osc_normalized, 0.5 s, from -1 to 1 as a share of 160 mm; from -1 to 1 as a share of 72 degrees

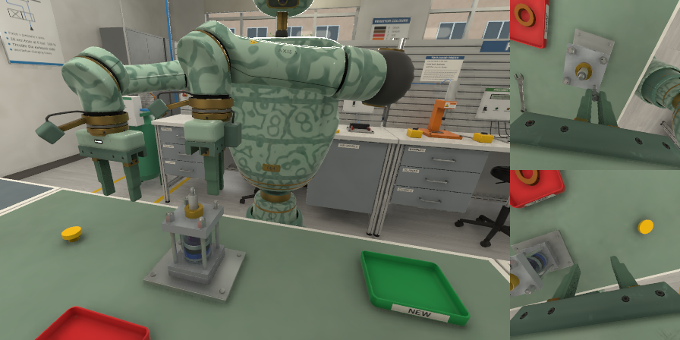R 517 -241 138, 0 0 -100, -8 -100 0, 56. L 505 -46 171, 0 0 -100, -100 -3 0, 12. Base. Camera 858 106 351, -91 -21 -37, -23 97 2

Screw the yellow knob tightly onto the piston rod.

[0.055, -0.608, -0.341, -0.001, 0.002, 0.131, -0.03, 0.003, -0.004, 0.003, 0.000, 0.000, 0.000, 1.00, 0.000, 0.000, 0.000]
